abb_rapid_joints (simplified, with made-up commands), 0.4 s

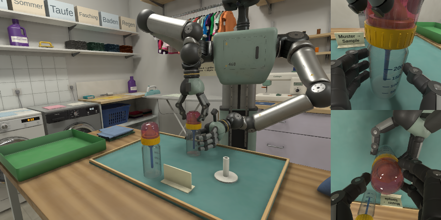R joints 121 39 -126 115 -66 15 79, 490 -216 168, 1 1 -100, 13 99 2, 55, tips 0 -35 144, 23 29 146, 0 38 147, -23 29 146. L joints 54 9 -120 95 53 -38 138, 486 -210 69, 72 -68 -17, -69 -73 0, 57, tips 0 38 145, 23 -36 146, 0 -37 146, -23 -36 147. Torso joints 769. Base. Camera 1219 -114 337, -94 -27 -19, -27 96 -5
T_ROB_R: MoveAbsJ [121.1,39.4,-125.5,114.5,-66.1,15.2,78.5], v10, fine, tool0;
T_ROB_R: g_MoveTo 55.2;
T_ROB_R: Set_thumb [0.0,-35.0,144.5];
T_ROB_R: Set_index [23.0,29.3,145.9];
T_ROB_R: Set_middle [0.0,37.9,147.2];
T_ROB_R: Set_ring [-23.0,28.7,146.3];
T_ROB_L: MoveAbsJ [54.1,8.6,-120.2,95.5,53.4,-38.2,138.1], v10, fine, tool0;
T_ROB_L: g_MoveTo 57.3;
T_ROB_L: Set_thumb [0.0,38.2,144.6];
T_ROB_L: Set_index [23.0,-35.8,146.1];
T_ROB_L: Set_middle [0.0,-36.7,145.8];
T_ROB_L: Set_ring [-23.0,-36.4,146.6];
Set_torso [768.6];
Set_base [0.0,0.0,0.0];

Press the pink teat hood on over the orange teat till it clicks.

T_ROB_R: MoveAbsJ [121.9,39.6,-125.1,114.7,-66.9,16.1,78.6], v20, fine, tool0;
T_ROB_R: g_MoveTo 79.2;
T_ROB_R: Set_thumb [0.0,-48.7,144.4];
T_ROB_R: Set_index [23.0,47.3,146.0];
T_ROB_R: Set_middle [0.0,50.3,146.3];
T_ROB_R: Set_ring [-23.0,47.6,146.3];
T_ROB_L: MoveAbsJ [53.9,9.1,-120.5,96.5,54.5,-38.3,136.9], v20, fine, tool0;
T_ROB_L: g_MoveTo 81.8;
T_ROB_L: Set_thumb [0.0,52.4,144.7];
T_ROB_L: Set_index [23.0,-48.8,146.3];
T_ROB_L: Set_middle [0.0,-49.7,147.0];
T_ROB_L: Set_ring [-23.0,-48.8,146.8];
Set_base [-0.1,0.1,0.0];
